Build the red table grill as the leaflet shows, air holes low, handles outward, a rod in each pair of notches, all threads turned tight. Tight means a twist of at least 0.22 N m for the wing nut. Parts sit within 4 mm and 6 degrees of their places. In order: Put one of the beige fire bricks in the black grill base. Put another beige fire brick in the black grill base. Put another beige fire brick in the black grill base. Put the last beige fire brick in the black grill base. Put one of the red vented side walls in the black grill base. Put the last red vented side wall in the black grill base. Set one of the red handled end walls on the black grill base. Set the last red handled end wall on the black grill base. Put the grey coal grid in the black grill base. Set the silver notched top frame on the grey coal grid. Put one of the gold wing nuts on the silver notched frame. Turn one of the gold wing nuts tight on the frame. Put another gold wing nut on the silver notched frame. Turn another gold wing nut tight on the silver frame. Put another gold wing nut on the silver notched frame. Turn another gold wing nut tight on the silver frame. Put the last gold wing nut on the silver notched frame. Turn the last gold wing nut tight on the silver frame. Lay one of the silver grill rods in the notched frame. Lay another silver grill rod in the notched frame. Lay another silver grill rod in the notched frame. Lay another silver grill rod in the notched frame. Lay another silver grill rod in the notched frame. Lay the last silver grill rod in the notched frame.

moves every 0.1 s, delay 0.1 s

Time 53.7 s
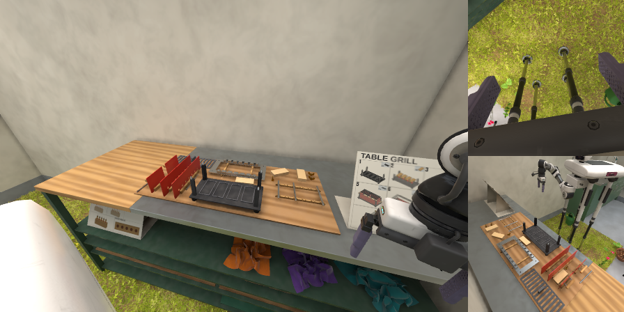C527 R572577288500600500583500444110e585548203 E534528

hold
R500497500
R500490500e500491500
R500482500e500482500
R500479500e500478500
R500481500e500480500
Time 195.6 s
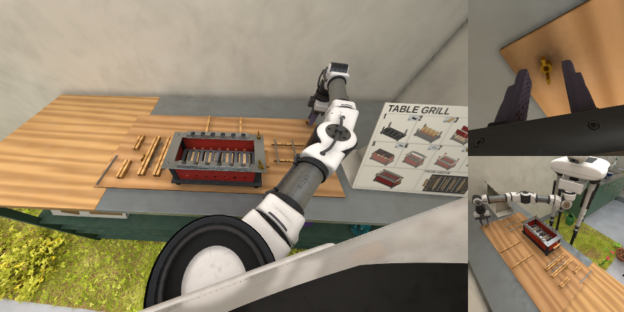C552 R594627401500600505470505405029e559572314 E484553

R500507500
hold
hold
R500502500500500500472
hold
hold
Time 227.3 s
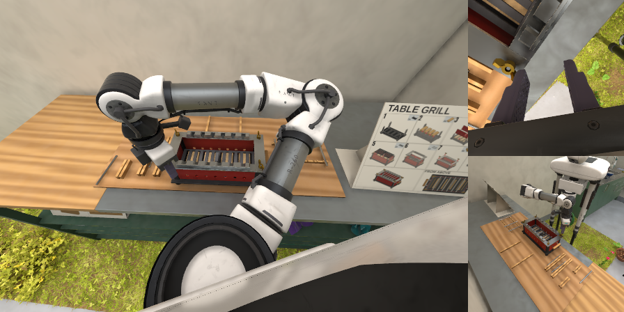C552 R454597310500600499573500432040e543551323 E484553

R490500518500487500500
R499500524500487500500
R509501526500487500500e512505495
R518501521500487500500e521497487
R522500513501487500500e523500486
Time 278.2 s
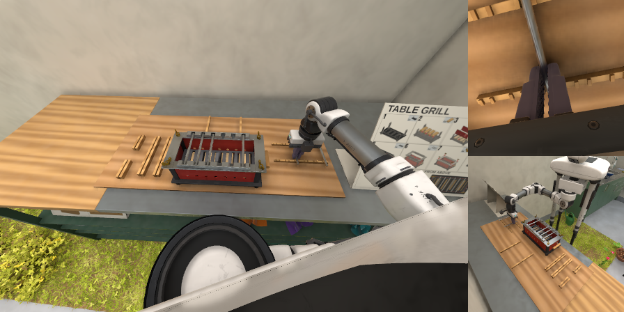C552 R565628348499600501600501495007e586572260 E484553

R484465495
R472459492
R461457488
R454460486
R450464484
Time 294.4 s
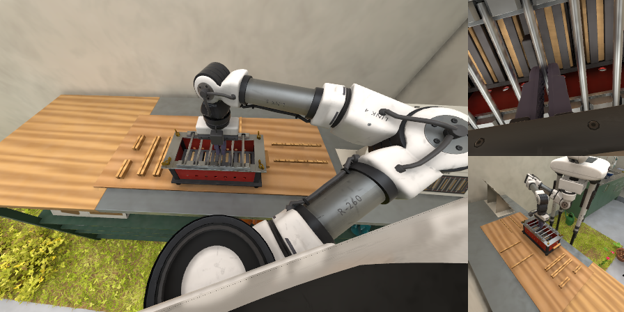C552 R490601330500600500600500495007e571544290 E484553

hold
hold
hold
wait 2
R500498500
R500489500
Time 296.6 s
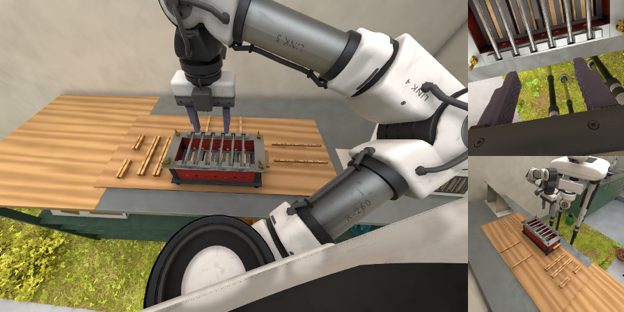C552 R488567320500600500600500495060e568536289 E484553

hold
hold
hold
hold
hold
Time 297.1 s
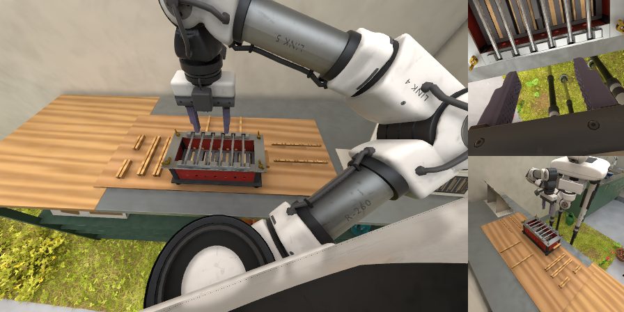C552 R488567320500600500600500495060e568536289 E484553

done
